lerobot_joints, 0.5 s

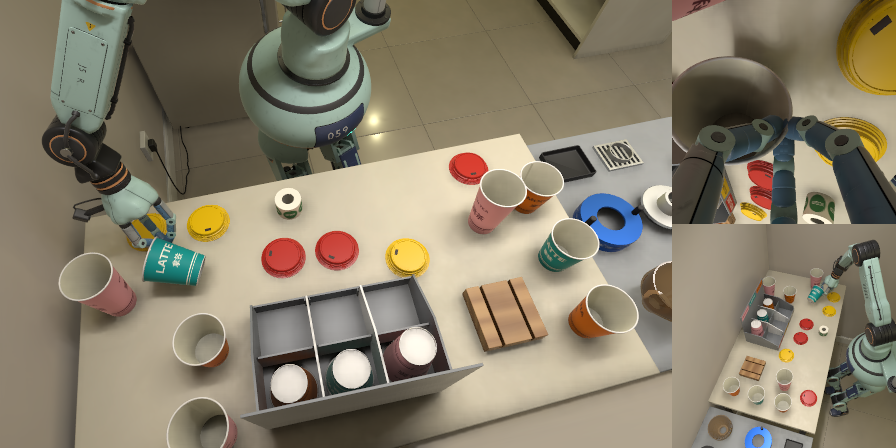R joints 82 41 103 -137 -44 -67, 134 -485 78, 35 7 -93, -62 76 -18, 0, tips 0 -9 147, 5 3 147, -7 4 146. Torso joints 280. Base. Camera 637 -426 823, -39 28 -88, 58 82 0
{"j1.pos": 81.9, "j2.pos": 41.3, "j3.pos": 103.3, "j4.pos": -137.0, "j5.pos": -44.1, "j6.pos": -66.8, "grip.pos": 0, "thumb_x.pos": 0.0, "thumb_y.pos": -8.8, "thumb_z.pos": 146.5, "index_x.pos": 4.8, "index_y.pos": 3.1, "index_z.pos": 146.6, "middle_x.pos": -6.6, "middle_y.pos": 3.6, "middle_z.pos": 146.3, "t1.pos": 280.0, "forward.pos": 0.0, "left.pos": 0.0, "turn_left.pos": 0.0}

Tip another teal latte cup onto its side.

{"j1.pos": 82.6, "j2.pos": 51.6, "j3.pos": 88.1, "j4.pos": -146.5, "j5.pos": -60.0, "j6.pos": -59.6, "grip.pos": 0, "thumb_x.pos": 0.0, "thumb_y.pos": -0.3, "thumb_z.pos": 142.0, "index_x.pos": -6.6, "index_y.pos": -3.9, "index_z.pos": 139.6, "middle_x.pos": 3.8, "middle_y.pos": -2.4, "middle_z.pos": 139.5, "t1.pos": 280.1, "forward.pos": -0.1, "left.pos": 0.0, "turn_left.pos": 0.0}
